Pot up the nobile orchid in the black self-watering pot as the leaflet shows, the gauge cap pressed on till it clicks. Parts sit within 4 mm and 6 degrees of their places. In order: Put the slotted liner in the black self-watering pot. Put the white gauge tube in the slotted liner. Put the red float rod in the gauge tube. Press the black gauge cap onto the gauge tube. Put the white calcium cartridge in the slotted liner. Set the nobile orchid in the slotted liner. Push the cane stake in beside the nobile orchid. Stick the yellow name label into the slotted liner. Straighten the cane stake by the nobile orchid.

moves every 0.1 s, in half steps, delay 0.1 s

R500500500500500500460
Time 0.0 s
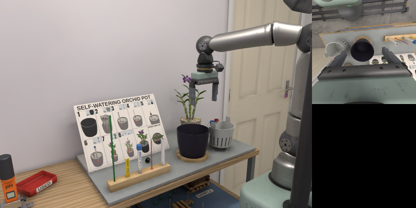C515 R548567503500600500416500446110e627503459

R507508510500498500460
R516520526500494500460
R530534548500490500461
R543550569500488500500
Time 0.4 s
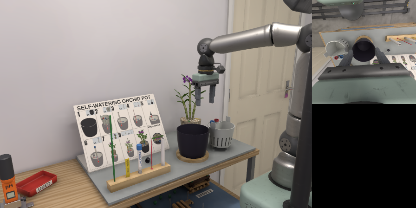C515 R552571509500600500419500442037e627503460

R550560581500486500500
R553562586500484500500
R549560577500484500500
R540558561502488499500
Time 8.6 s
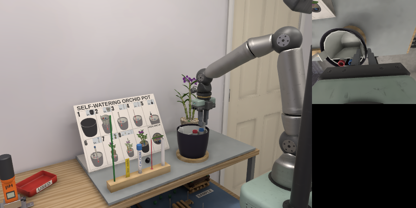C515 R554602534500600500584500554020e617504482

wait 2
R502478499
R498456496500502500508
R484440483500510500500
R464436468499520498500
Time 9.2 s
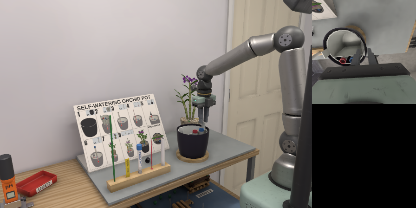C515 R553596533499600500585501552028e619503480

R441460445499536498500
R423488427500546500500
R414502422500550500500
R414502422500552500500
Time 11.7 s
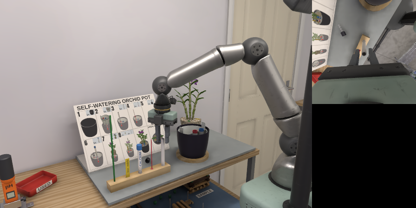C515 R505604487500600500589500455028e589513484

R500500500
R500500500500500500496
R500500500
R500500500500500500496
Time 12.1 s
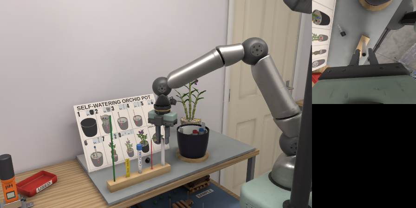C515 R505604488500600500589500454024e589513484

hold
R500500500500500500496
hold
R500500500500500500496
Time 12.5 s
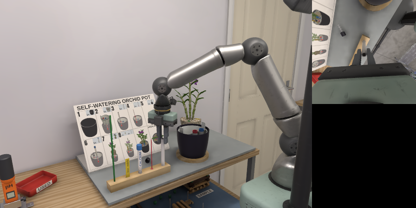C515 R505604488500600500589500454016e589513484

hold
R500500500500500500496
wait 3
R500478500
R500454500
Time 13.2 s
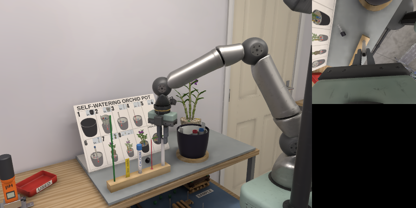C515 R504602488500600500589500454014e589513484

R503424501
R504400505
R516390511
R528392519
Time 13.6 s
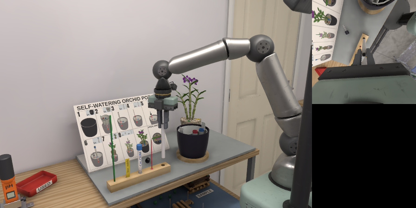C515 R506582489500600500589500454014e595510482

R549406533
R566424548
R578446555
R585470559
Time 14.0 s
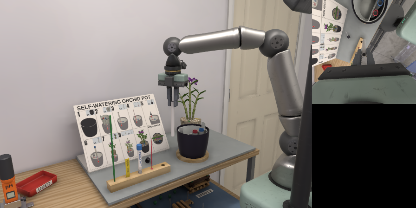C515 R520565498500600500589500455014e608505479

R578488555
R566496546
R547500532
R528500520
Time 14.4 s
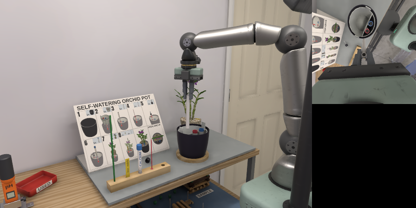C515 R535563508500600500589500454014e619503475

R513502510
hold
hold
hold
hold
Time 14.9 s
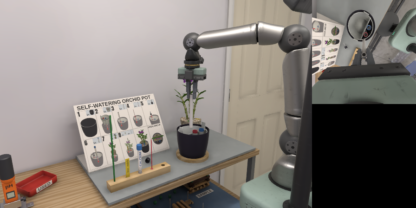C515 R536563510500600500589500454014e619503474

R510506509
R522512515
R524514516500502500500
R519516514
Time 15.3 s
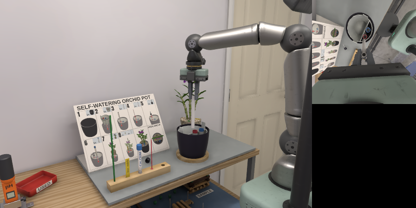C515 R540565512500600500589500454014e621503473

R510518509
R503518503
R500524500
R500532500
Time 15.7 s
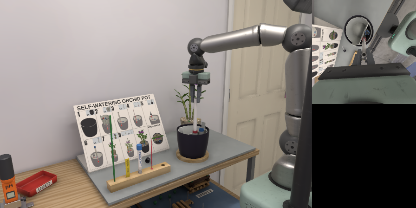C515 R541570513500600500589500454014e622503473

R502550499
R500568500
R500578500
R500578500
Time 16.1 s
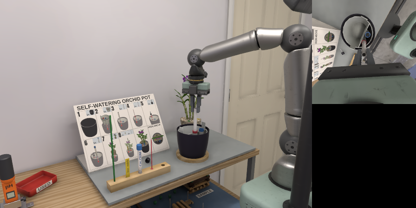C515 R541584513500600500589500454014e620503475

R500570500
R500562500
R500546500
R500526500
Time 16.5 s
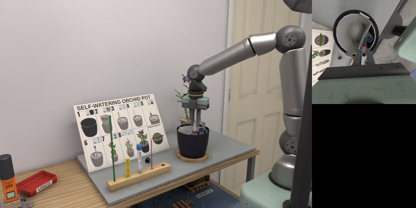C515 R541598513500600500589500454014e616504478

R500512500
hold
hold
hold
R500500500500500500511
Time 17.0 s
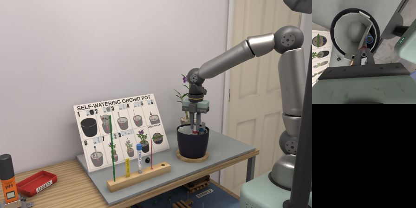C515 R541599513500600500589500454014e616504478

hold
hold
hold
hold
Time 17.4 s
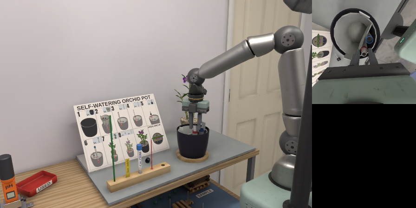C515 R541599513500600500589500454025e616504478

hold
hold
hold
R500476500
